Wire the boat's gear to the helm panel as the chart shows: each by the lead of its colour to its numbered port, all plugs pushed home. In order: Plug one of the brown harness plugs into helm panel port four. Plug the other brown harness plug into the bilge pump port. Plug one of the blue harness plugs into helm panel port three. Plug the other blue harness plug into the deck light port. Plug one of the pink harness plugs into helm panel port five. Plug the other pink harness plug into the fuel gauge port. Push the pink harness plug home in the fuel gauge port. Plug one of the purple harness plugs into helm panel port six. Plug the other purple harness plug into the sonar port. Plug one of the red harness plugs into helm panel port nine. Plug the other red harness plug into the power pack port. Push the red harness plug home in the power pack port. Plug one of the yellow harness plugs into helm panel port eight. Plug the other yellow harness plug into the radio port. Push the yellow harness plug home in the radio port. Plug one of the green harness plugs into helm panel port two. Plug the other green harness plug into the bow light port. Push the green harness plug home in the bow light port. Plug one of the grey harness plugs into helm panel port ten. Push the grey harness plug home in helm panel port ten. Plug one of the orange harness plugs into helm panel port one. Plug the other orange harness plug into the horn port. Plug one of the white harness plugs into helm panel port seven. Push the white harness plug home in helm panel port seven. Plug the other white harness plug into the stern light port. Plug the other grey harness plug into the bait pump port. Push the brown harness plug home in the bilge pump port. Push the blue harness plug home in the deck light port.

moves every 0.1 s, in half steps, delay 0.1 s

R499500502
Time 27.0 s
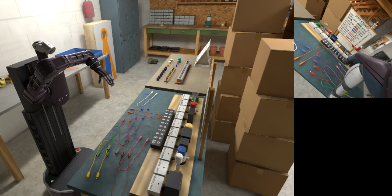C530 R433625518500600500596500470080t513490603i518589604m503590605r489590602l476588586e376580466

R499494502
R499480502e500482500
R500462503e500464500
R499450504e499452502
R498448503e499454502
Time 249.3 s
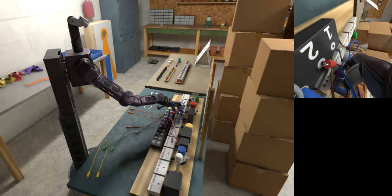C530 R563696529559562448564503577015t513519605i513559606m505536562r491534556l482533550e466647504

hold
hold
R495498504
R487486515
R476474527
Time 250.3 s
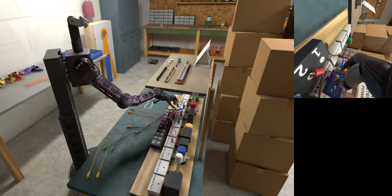C530 R553684540559562448564503577015t513520605i513560606m505536562r491534556l482533550e462651500

R449448527e495500487
R467468518e500498493
R487488508500502500500
hold
hold
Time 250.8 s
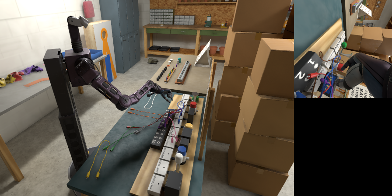C530 R544676545559562448564503577015t513520605i513560606m505536562r491534556l482533550e462651498

R499498502
hold
R498484503t500498500i500501500
R499458502
R497430500t500499500
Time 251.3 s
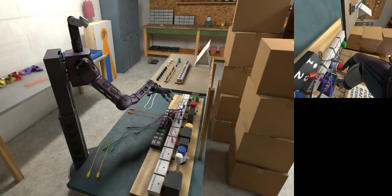C530 R544673545559562448564503576017t512518605i513560606m505536562r491534556l482533550e463650498

R497408500
R499398502
R499400502
R497424500
R497460500
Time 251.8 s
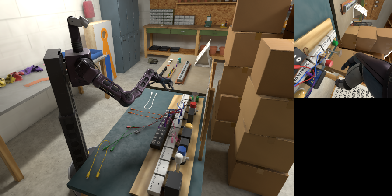C530 R544650545559562448564503577017t512518605i513561606m505536562r491534556l482533550e469642498

hold
hold
hold
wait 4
B497497500
B489488500
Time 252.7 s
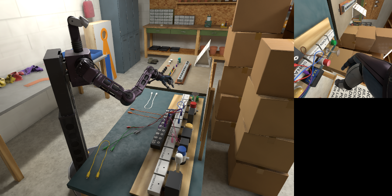C530 R544649544558562448564503576017t512518605i513561606m505536562r491534556l482533550e469642497

B479475500
B470465500
B467462499
B469466499
B477474500
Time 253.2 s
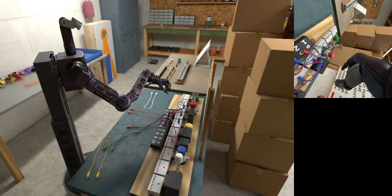C530 R536648523559562448565503576017t512518605i513561606m505536562r491534556l482533550e461642478

B489487500
R501502513
hold
hold
hold
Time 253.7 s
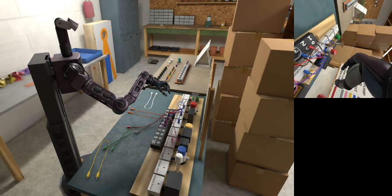C530 R535649521558562448564503576017t512518605i513561606m505536562r491534556l482533550e460642474

hold
hold
hold
hold
hold
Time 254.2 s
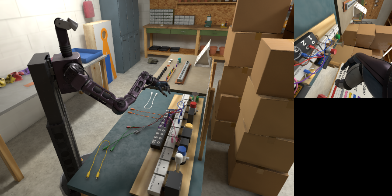C530 R535649520558562448565503576017t512518605i513561606m505536562r491534556l482533550e460642474

hold
hold
R495502504499498502500
R493508507500494507500
R487516511498488513500e505488486
R482524512497484518500e510480480
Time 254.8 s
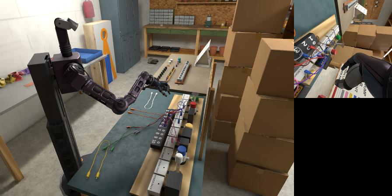C530 R535650521558564450562505578017t512518605i513561606m505536562r491534556l482533550e460641473

R475532511497480525500e510476475
R467538508498478530500e509474474
R459542505498476538500e509470470
R450546501499474543500e509466467
R441548493500476549500e508462461
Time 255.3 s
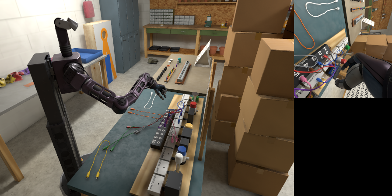C530 R525662523546578459540523589017t512518605i513561606m505536562r491534556l482533550e462634466

R431546483502478553500e506460460
R424540475505480555500e501462457
R419532469507484559500e500460456
R417522465510490561500e499458457
R416510462515494562500e494458454
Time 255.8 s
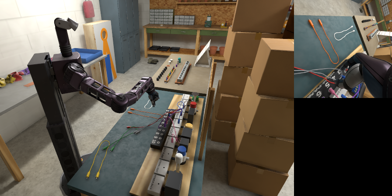C530 R508671518515593467514531594017t512518605i513561606m505536562r491534556l482533550e463624455

R421496463519500560500e489460453
R425486464520506558500e489464457
R430480467521510554500e484466457
R438474470523512551500e483470461
R450470474524514546500e481470462
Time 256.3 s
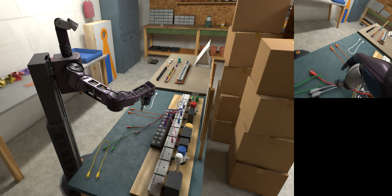C530 R487669510467593483504519598017t512518605i513561606m505536562r491534556l482533550e459615444

R461468479523514541500e482474467
R470468484520516534500e484484474
R478472487517514527500e483486476
R483478490515512520500e487490481
R489482495510510514500e489490485
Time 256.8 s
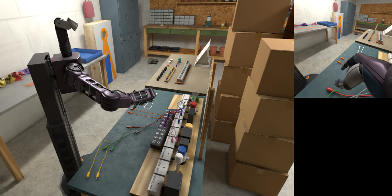C530 R478662505440580505513503599017t512518605i513561606m505536562r491534556l482533550e455610437

R494488498506506509500
hold
hold
hold
R496526502
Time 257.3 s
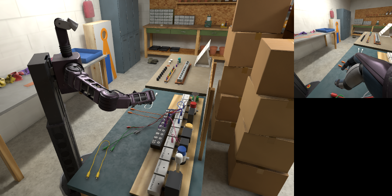C530 R477660505436576511516500599017t512518605i513561606m505536562r491534556l482533550e454610436

R494556501
R494580501
R496590502
R495594504
R493592503e507540527
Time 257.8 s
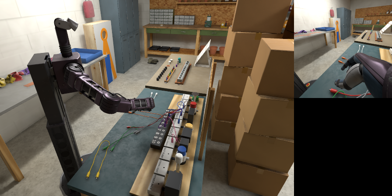C530 R476679505436576511516500599017t512518605i513561606m505536562r491534556l482533550e456619441

R493584503
R494574501
R493560503
R494546501
R494528501
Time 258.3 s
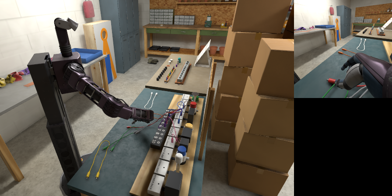C530 R475696505436576511516500599017t512518605i513561606m505536562r491534556l482533550e456628447

R497510500
hold
hold
hold
R484516506498492499500t500502500i500498500
R470532511498486499500t501506499i501494499m500500499r500500499
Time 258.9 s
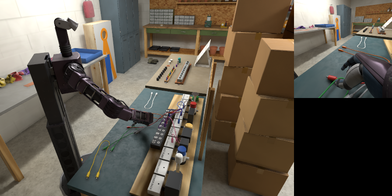C530 R475698505437577510516500599017t512518605i513561606m505536562r491534556l482533550e456629448

R465540512500484500500t500504500i500496500m500501500r501500500
R471536509500488500500t500505499i500494499m500500499r500500499
R479532505t500503500i500497500m500500501r500500501
R488524504t500503500i500496500
Ri500497501
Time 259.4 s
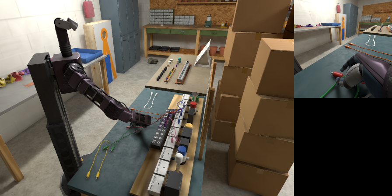C530 R468708507436577504506500600008t513524604i513554605m505536562r492534555l482533550e456634452

Rt499503500i499501500
R494504501
Rt499504500i500501499
hold
Rt498502500
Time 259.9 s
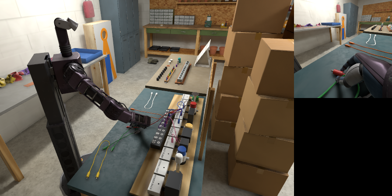C530 R468708507436577504506500600007t514526604i513555605m505537563r492534556l482533550e456634452

Rt499505499i501494499m500500499r500500499
Rt500511497i502488497m500500497r500500497l501500498
Rt500516494i502484495
Rt500516494i502486495m500500497l501500498
Rm500500497r500500498l501500498
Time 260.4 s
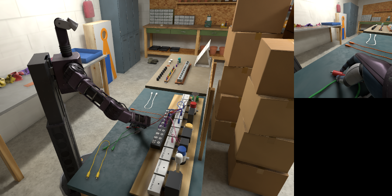C530 R468708507436577503506501600002t515528604i513550604m506537560r492534553l482533548e456634452

Rr500500498
Rm500500497r500500498l500500498
Rr500500498l500500498
Rm500500497r500500498
hold
Rt499515495m500500498r500500498l500501498
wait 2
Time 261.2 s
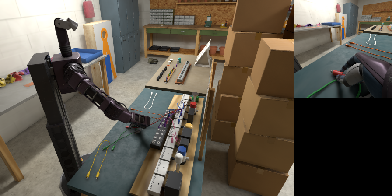C530 R468708507436577504506501600002t515529604i513550604m506537554r492533549l482534544e456635452

R499482502m500501499r500501499l500501499e506484492
R500458503
R506430502502508504500
R507410500500514510500
R509394501501522516500i502487495r499501499l500501500
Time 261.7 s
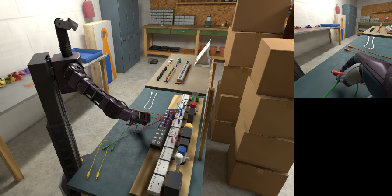C530 R469696507434575507511500599002t514529604i513550604m506538553r492534548l482534543e456627446

R508386503503526520500e488444452
R508386506505530521500
R507386507507532522500
R505390511508534523500
R504394512509534521500
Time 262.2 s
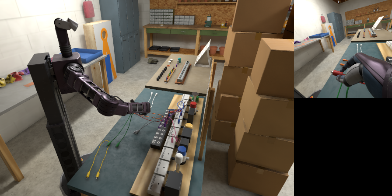C530 R471667509427562529537500593002t514529604i513550604m506538553r491535547l482535543e451615434

R504400512509534521500
R504400512512534521500
R502400511513534519500
R501402513514534518500
R498404513516534519500
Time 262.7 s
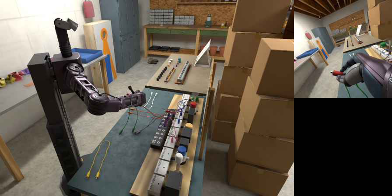C530 R472641512430545556563500578002t513529604i513550604m506538553r491535547l482535543e442607425

R497402515516532519500
R493402517516532516500
R489398519517534514500
R482394522520534514500
R478394524521532512500
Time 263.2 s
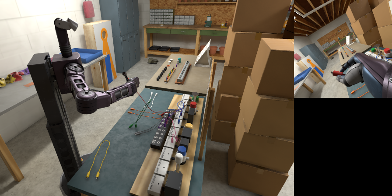C530 R471614517446526580583501556002t513529604i513550604m506538553r491535547l482535543e433600418

R477394525519530511500
R479396527517528510500
R481406523514524508500
R484418523513518506500t503514495r500501500
R488428516509512504500
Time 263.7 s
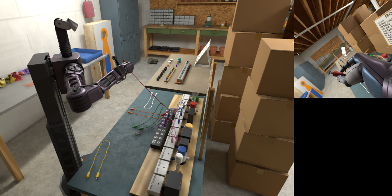C530 R467589523464511593593500536001t512530604i513550604m506538553r491535547l482535543e429597417

R496436509
R499440504
R499446504
R499448504
R499450504t503515495
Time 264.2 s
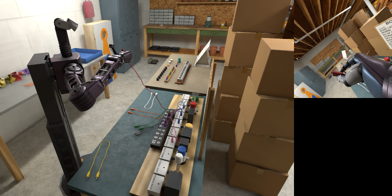C530 R466575523466509594594500534002t513529604i513550604m506538553r491536547l482535543e433596418

R499454504e513492509
R498458503e511490508
R498462503e511492508
R498468503e511494508
R498480503
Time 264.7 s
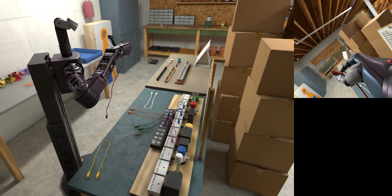C530 R466564524466509594594500534001t514530604i513550604m506538553r491536547l482535543e437594421

hold
hold
hold
hold
R499500504
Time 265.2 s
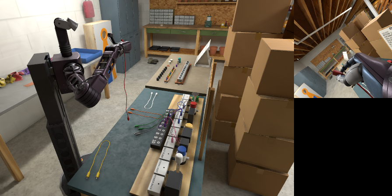C530 R466563524466509594594500534001t514530604i513550604m506538553r491536547l482535543e437594421

R501500506
hold
hold
hold
hold
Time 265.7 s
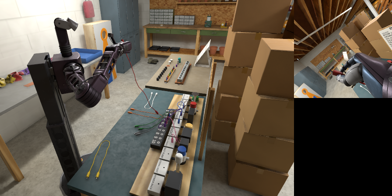C530 R466563524466509594594500534001t514530604i513550604m506538553r491536547l482535543e437594421

hold
hold
hold
hold
hold
